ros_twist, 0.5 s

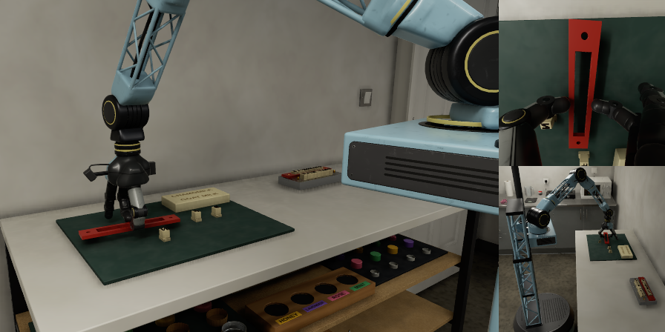R 729 245 38, 0 0 -100, 96 -28 0, 34, tips 0 -31 158, 30 105 171, 0 26 160, -30 109 169. Base. Camera -106 765 395, 64 -74 -21, -75 -66 2

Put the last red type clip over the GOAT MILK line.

twist: {linear: {x: -0.004, y: -0.075, z: 0.072}, angular: {x: 0.00, y: 0.00, z: 0.01}}
gripper: {position: 0.019}
thumb: {thumb_x: 0.000, thumb_y: 0.000, thumb_z: 0.000}
index: {index_x: 0.000, index_y: -0.005, index_z: 0.003}
middle: {middle_x: 0.000, middle_y: 0.000, middle_z: 0.000}
ring: {ring_x: 0.000, ring_y: -0.011, ring_z: 0.006}
cmd_vel: {linear: {x: 0.000, y: 0.000}, angular: {z: 0.000}}
